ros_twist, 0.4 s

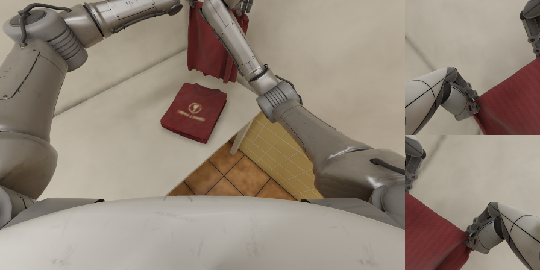R 814 -146 430, 46 -21 -86, 78 -36 51, 0, tips 16 36 135, 27 51 135, 7 54 137, -11 52 132. L 898 33 427, 45 -21 -87, -79 36 -50, 2, tips 16 -34 134, 25 -52 135, 6 -53 136, -11 -51 132. Base. Head 0 60. Camera 125 1 675, 49 0 -87, 0 -100 0

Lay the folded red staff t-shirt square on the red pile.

right_twist: {linear: {x: 0.008, y: 0.019, z: -0.059}, angular: {x: 0.02, y: 0.01, z: 0.03}}
right_gripper: {position: 0.000}
right_thumb: {thumb_x: 0.000, thumb_y: 0.000, thumb_z: 0.000}
right_index: {index_x: 0.000, index_y: 0.000, index_z: 0.000}
right_middle: {middle_x: 0.000, middle_y: 0.000, middle_z: 0.000}
right_ring: {ring_x: 0.000, ring_y: 0.000, ring_z: 0.000}
left_twist: {linear: {x: -0.003, y: 0.020, z: -0.057}, angular: {x: 0.00, y: 0.00, z: 0.03}}
left_gripper: {position: 0.000}
left_thumb: {thumb_x: 0.000, thumb_y: 0.000, thumb_z: 0.000}
left_index: {index_x: 0.000, index_y: 0.000, index_z: 0.000}
left_middle: {middle_x: 0.000, middle_y: 0.000, middle_z: 0.000}
left_ring: {ring_x: 0.000, ring_y: 0.000, ring_z: 0.000}
cmd_vel: {linear: {x: 0.000, y: 0.000}, angular: {z: 0.000}}
head: {pan: 0.00, tilt: 0.00}
